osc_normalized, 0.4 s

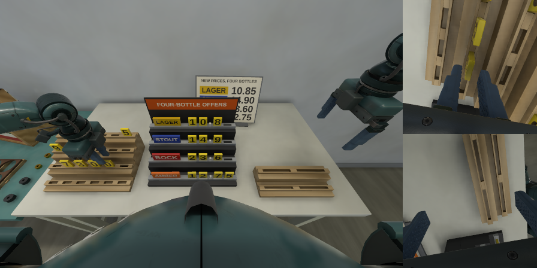R 387 -372 245, 1 -1 -100, -100 0 -1, 110. L 379 339 111, 1 0 -100, 100 0 1, 22. Base. Head 0 48. Camera 108 0 531, 67 0 -74, 0 -100 0

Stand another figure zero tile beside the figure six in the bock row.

[0.000, 0.000, 0.000, 0.000, 0.000, 0.000, -1.00, -0.004, 0.002, -0.079, 0.000, 0.000, 0.000, 0.60, 0.000, 0.000, 0.000, 0.000, 0.000]
